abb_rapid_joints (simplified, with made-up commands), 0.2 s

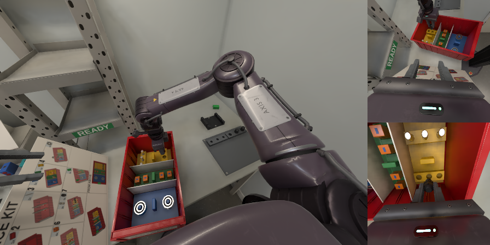R joints 106 14 -123 90 -66 16 -91, 492 -75 97, -2 -7 -100, 97 -24 0, 23. L joints 98 88 -71 119 -76 35 -136, 423 259 335, 22 -60 -77, -97 -7 -23, 50. Torso joints 788. Base. Head -24 45. Camera 130 -31 645, 64 -29 -71, -41 -91 0
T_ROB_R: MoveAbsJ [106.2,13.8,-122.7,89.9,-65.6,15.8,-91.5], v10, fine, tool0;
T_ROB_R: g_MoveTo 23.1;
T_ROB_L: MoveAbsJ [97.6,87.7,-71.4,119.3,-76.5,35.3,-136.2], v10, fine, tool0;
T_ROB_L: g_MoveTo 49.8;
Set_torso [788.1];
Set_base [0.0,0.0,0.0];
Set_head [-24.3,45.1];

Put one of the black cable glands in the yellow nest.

T_ROB_R: MoveAbsJ [103.8,13.2,-123.7,88.8,-63.9,13.8,-91.5], v150, fine, tool0;
T_ROB_R: g_MoveTo 0.0;
T_ROB_L: MoveAbsJ [97.6,87.9,-71.5,119.2,-76.5,35.4,-136.4], v10, fine, tool0;
Set_base [0.1,-0.1,0.0];
Set_head [-24.2,45.1];
